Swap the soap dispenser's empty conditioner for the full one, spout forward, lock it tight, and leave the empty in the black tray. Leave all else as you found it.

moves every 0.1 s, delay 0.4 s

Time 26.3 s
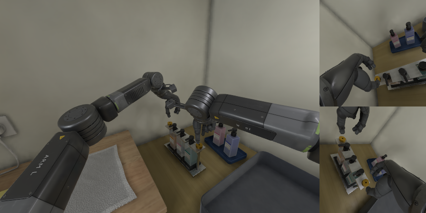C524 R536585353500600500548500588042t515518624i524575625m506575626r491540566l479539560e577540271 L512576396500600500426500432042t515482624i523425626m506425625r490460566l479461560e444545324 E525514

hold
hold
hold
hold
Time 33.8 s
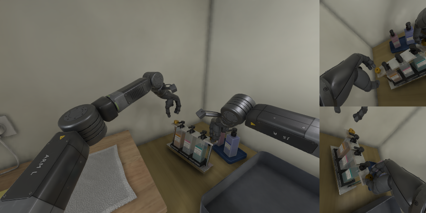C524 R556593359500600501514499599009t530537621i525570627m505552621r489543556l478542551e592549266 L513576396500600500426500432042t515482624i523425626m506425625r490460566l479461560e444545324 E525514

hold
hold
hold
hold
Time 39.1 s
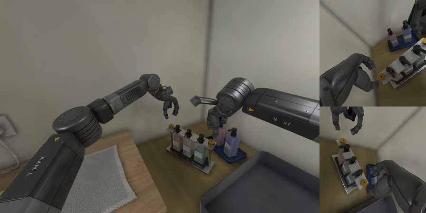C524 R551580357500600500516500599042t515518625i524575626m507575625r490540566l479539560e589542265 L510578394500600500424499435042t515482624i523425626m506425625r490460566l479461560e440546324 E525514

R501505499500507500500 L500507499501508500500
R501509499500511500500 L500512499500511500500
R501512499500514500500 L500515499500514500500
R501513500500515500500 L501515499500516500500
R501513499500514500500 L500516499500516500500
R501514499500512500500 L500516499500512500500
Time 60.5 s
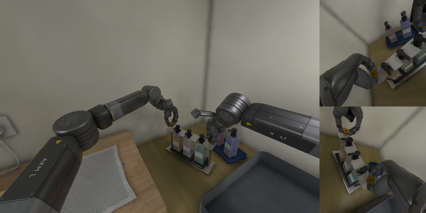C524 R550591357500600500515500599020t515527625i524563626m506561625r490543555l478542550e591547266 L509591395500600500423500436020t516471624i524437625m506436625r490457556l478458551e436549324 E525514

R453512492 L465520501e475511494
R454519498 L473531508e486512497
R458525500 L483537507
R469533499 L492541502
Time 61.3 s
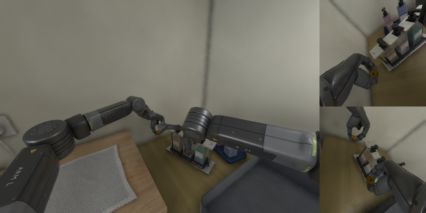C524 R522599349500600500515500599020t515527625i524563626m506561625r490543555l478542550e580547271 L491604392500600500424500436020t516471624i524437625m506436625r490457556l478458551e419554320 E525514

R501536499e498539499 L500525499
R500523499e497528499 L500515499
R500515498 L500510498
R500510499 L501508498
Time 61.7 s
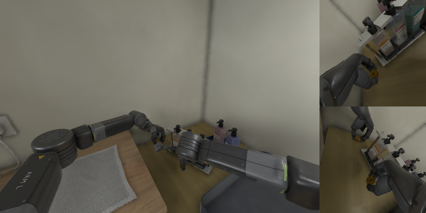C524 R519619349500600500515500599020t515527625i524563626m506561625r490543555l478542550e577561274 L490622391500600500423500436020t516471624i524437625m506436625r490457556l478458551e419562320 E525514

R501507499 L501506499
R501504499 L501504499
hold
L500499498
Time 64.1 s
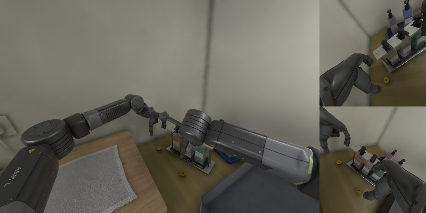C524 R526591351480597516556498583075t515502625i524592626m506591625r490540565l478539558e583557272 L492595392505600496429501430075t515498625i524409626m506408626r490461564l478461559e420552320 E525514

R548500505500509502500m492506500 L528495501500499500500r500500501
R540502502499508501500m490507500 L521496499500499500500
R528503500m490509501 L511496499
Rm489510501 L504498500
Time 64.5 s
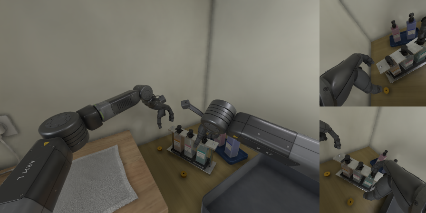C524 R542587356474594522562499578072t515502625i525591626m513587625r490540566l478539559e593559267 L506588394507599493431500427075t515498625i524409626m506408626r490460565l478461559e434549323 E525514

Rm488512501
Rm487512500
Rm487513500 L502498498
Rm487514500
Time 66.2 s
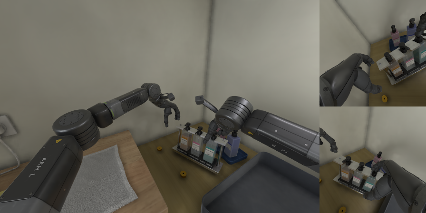C524 R548586358472593524563499577078t515502625i524592626m510597625r490540566l479539560e595559265 L512588395508599493432500427075t515498625i524409626m506408626r490460566l478461559e439548324 E525514

Rm482500499
Rm482500499 L502498498
hold
Rm483501499
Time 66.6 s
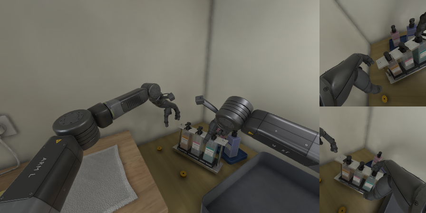C524 R548586358473593524563499577077t515502625i524592626m510596625r490540566l479539560e595559265 L512588394508599493432500427075t515498625i524409626m506408626r490460566l478461559e439548324 E525514

hold
Rm483502499
hold
hold
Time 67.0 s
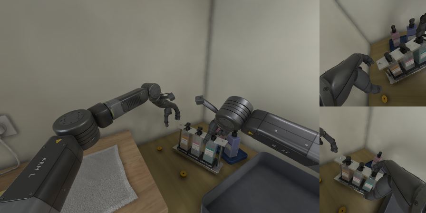C524 R548586358472593524563499577076t515502625i524592626m510593625r490540566l479539560e596559265 L512588394508599493432500427075t515498625i524409626m506408626r490460566l478461559e439548324 E525514

hold
hold
hold
R512505494m483505499
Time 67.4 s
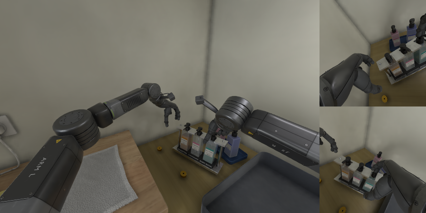C524 R548586358472593524563499577075t515502625i524592626m509591625r490540566l479539560e596559265 L512587394508599493432500427075t515498625i524409626m506408626r490460566l478461559e439548324 E525514

R509505493
R508504493
R508504493m483505499
R508504493m484506499
R508503492m485508499
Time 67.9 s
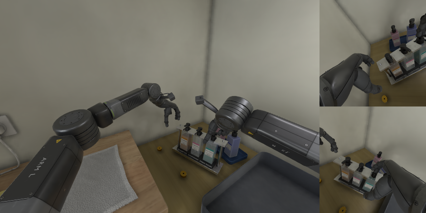C524 R548586358472593524564499577074t515502625i524592626m509590625r490540566l479539560e595559266 L512588394508599493432500427075t515498625i524409626m506408626r490460566l478461559e439548324 E525514

R507503493m487513499
R494500495m503503501 L501499499
R488498497m511497501
R488498497m511495501
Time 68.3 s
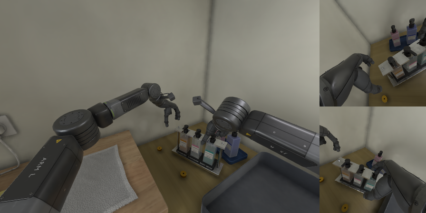C524 R547586356474594524565499576072t515502625i524592626m500586624r490540566l479539560e596559265 L512587395508599493432500427075t515498625i524409626m506408626r490460566l478461559e439548324 E525514

R490498497m507496500
R493496497m505498500
R494493498m503499500
R495489498m502500500
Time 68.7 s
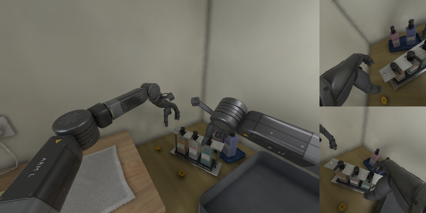C524 R544587355475594523567500574076t515502625i524592626m500594625r490540566l479539560e592558267 L510587395507599493432500427075t515498625i524409626m506408626r490460566l478461559e437548324 E525514

R497485499
R499484499
R500489498
hold
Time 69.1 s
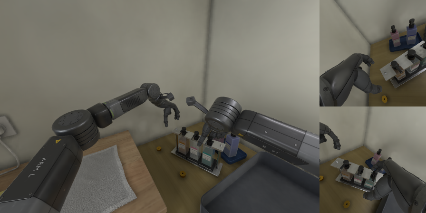C524 R542585354475594523567500574075t515502625i524592626m506592625r490540566l479539560e591557268 L511587395507599493432500427075t515498625i524409626m506408626r490460566l478461559e438548324 E525514

hold
R501499499
hold
hold
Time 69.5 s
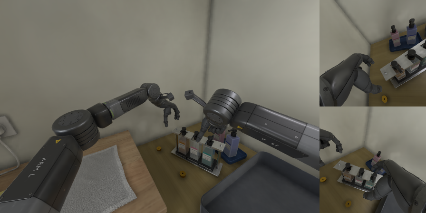C524 R541580354475594523567500574075t515502625i524592626m506592625r490540566l479539560e589554268 L511587395507599493432500427075t515498625i524409626m506408626r490460566l478461559e438548324 E525514

hold
Re500491499
Re501478496
Re500471494
Re498468493
Re496469493
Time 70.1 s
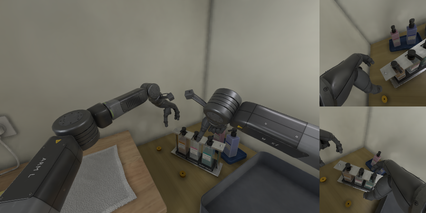C524 R540580354475594523567500574075t515502625i524592626m506592625r490540566l479539560e589554268 L511587395507599493432500427075t515498625i524409626m506408626r490460566l478461559e438548324 E525514

Re494471493 Le503497500
Re490470493
Re491476494
hold
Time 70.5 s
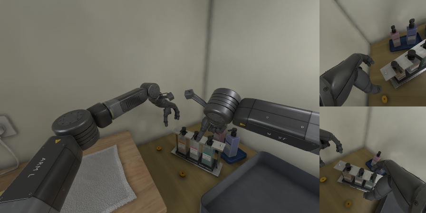C524 R540580354475594523567500574075t515502625i524592626m506592625r490540566l479539560e590543265 L511587395507599493432500427075t515498625i524409626m506408626r490460566l478461559e437548324 E525514

hold
hold
hold
hold
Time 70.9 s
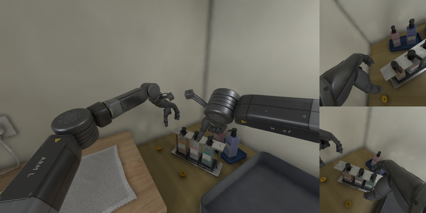C524 R541580354475594523567500574075t515502625i524592626m506592625r490540566l479539560e587530263 L511587395507599493432500427075t515498625i524409626m506408626r490460566l478461559e438547324 E525514

R509499499 L502498496500499499500
R518500500499499499500 L506498494
R530501501499497498500 L510498491500498499500
R536502501498496498500 L512498489499497499500
R535507500498497498500 L511498489499497499500
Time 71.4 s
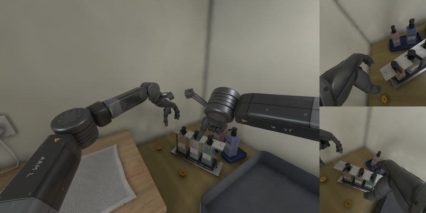C524 R541579354475594523567500574075t515502625i524592626m506592625r490540566l479539560e587530262 L511587394508599493432500427075t515498625i524409626m506408626r490460566l478461559e437547323 E525514

R526512498499498498500 L509498490499498499500
R515514497 L507498492
R507512496e505503497 L504498494499499499500
R502506497 L503498496500499500500
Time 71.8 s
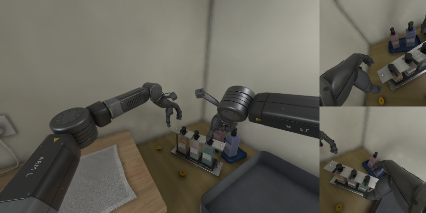C524 R551580354476595520565500576075t515502625i524592626m506592625r490540566l479539560e592532259 L514587392509599492434500425075t515498625i524409626m506408626r490460566l478461559e437546323 E525514

R501501498500500500500
hold
hold
hold
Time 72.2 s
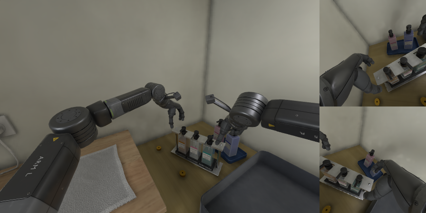C524 R559586354477596519563500577075t515502625i524592626m506592625r490540566l479539560e596534258 L517586389511599491436500423075t515498625i524409626m506408626r490460566l478461559e437546323 E525514

R500498498
hold
hold
hold
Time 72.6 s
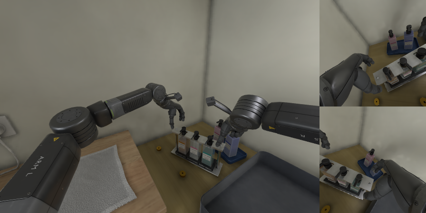C524 R559587354477596519563500577075t515502625i524592626m506592625r490540566l479539560e596535258 L517587389511599491436500423075t515498625i524409626m506408626r490460566l478461559e437546323 E525514

hold
hold
L499499499
hold
L499499498
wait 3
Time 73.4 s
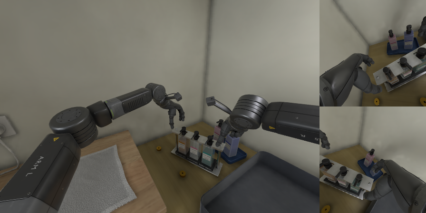C524 R559587354477596519563500577075t515502625i524592626m506592625r490540566l479539560e596534258 L517587389511599491436500423075t515498625i524409626m506408626r490460566l478461559e437546323 E525514

R501506500t500503500i500497500m500495500 L500506499t500496500i500504500m501505500
R501514500 L500514498500499500500
R501520500t500503500i500497500m500495500 L500520498t500496500i500504500
R501521500t500503500i500497500m500495500 L500521498t500496500i500504500m500505500
R501519499t500503500i500497500m500495500 L500519498t500496500i500505500m500505500
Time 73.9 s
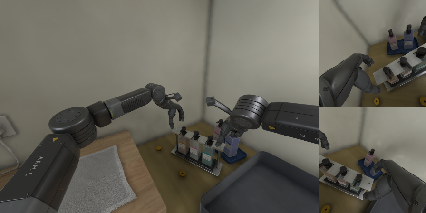C524 R559587354477596519563500577075t515502625i524592626m506592625r490540566l479539560e597534258 L517587389511599491436500423075t515498625i524409626m506408626r490460566l478461559e437546323 E525514

R500513499t500503500i500496500m500495500 L500512498t500496500m500505500
Rt500503500i500496500m500495500 L500505498t500496500i500505500m500505500
R500501498t500503500i500496500m500495500 Lt500496500i500505500m500505500
Rt500503500i500496500m500495500 Lt500496500i500505500m500506500
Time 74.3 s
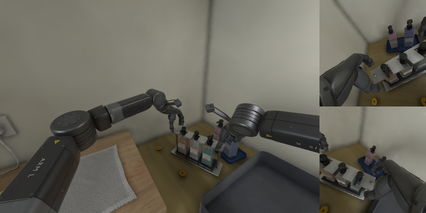C524 R559595355477596519563500577068t515505625i524589626m506586625r490540566l479539560e597538259 L517595389511599491437500422066t515494625i524413626m507414626r490460566l478461559e436550324 E525514

R501499499t500503500i500496500m500495500 Lt500496500i500505500m500506500
Rt500504500i500495500m500495500 Lt500496500i500505500m500506500
Ri500495500m500495500 Lt500496500i500502500m500500499
R500498498t500504500i500494500m500495500 Lt500499500m500502499
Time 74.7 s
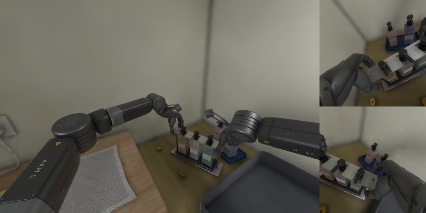C524 R559598355477596519563500577059t515508625i524584626m506580625r490540566l479539560e597540259 L516598389511599491437500422055t515489625i524419626m507420626r490460566l478461559e435551324 E525514

Rt500499500i500494500m501500500 Lt500493499i499503499m500505498r500500499
Ri500494500 Lt500488498i499507499m499508498r500500497l501500497
Rt500503499i500498499m500497499 Lt501484498i499509499m499510498
Rt500510499i499495499m499494499r500500498l500500499 Lt501485498r500500497
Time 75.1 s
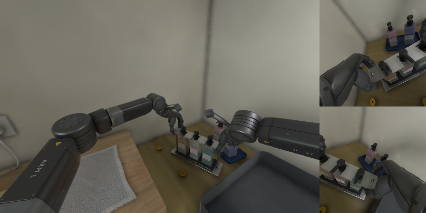C524 R559599355477596519563500577050t515512625i524578626m506575626r490540566l479539560e597540259 L517598389511599491437500422048t515486625i524423626m507424626r490460566l478461559e435551324 E525514

Rt501516498i499493498m499491498r500500497l500500497 Lt501484498i500509499m500510498r500500497l501500498
Rt501517498i499491498m500491497 Lr500500497l500500498
Ri499490498m500490497r500500497 Lr500500497l500500498
R500495498r500500497l501501498 L500496498r500500497l500500498
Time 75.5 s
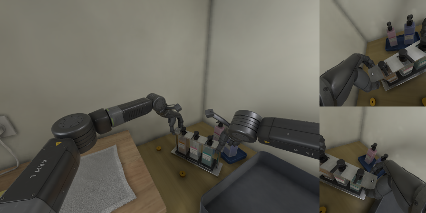C524 R559598355477596519563500577048t515512625i524574626m507575626r490540566l479539560e597540259 L516598388511599491437500422046t515484624i523424625m506424625r490460564l479460557e435551324 E525514

R500490498l501501498 L500490498
R500485499r500500497l501501498 L500485498r500499498l500499498
R501482499t501517498r500500497l500500498 L501481499
R499477500 L500477501500501500500e507492499
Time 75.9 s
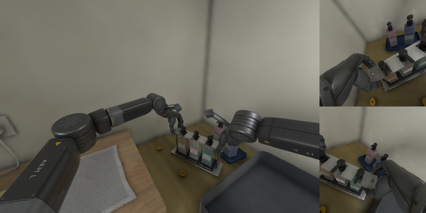C524 R559598354477596519563500577045t515514624i524574625m507574625r490540563l479539557e597540259 L516598388511599491437500422045t515484624i524424626m507424625r490460560l479460555e435551324 E525514

R494470500500502500500r500501497l500500498 L497470504499502500500r499499499l500499499e509488498
R480473500500506500500 L488473509500506500500
R460486499500512500500 L476485515500512500500
R447497499500515500500r499501499l500501498 L469497519500515500500r500499499l500499499
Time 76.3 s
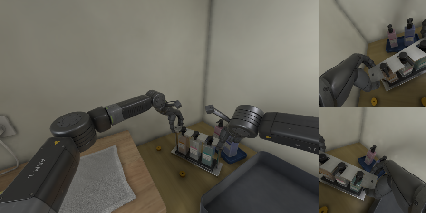C524 R559594355477596519563500577045t515514624i524573625m506574625r490540560l479540554e597538259 L517594389511599491437500422045t515485625i524425626m507425626r491460558l479460553e435550324 E525514

R446499499500515500500 L470500520500515500500
R458498499500513500500 L477498515500513500500
R471497498501510500500r500501499e471505513 L486497509500510500500t502483497r500498499
R484497498501506500500e484509509 L493497503500506500500
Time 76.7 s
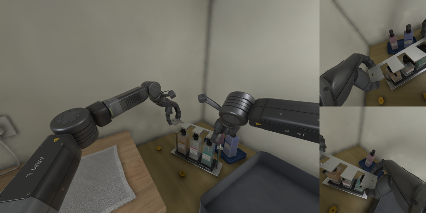C524 R548585355479596521572500569045t515513624i524573625m506573625r490541557l479540552e584532265 L509585394510599490428500430045t515485625i524425626m507425625r490459557l478459552e438549324 E525514

hold
R499499499 L499498498
L500497498501500501500
hold
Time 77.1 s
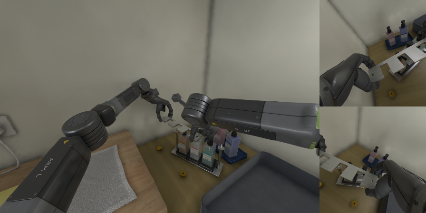C524 R532585355483596525583500556045t515513624i524573625m506573625r490542556l478541551e572533270 L501585400509599488418500443045t515485625i524425626m507425625r490457556l478458551e446550325 E525514

hold
L500499497
hold
hold
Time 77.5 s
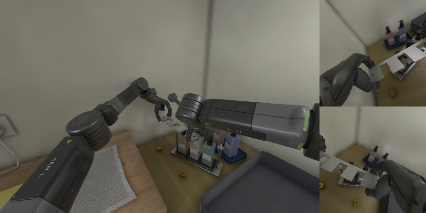C524 R531584355484596525583500555045t515513624i524573625m506573625r490542556l478541551e571533270 L500584401508599488417500444045t515485624i524425626m507425625r490457556l478458551e446550325 E525514

R490502491e498508505 L490502492
R479508485e497518508 L480508485500501500500
R471520481500501499500e494530512 L473519482
R471531481e493537513 L473530482500501500500
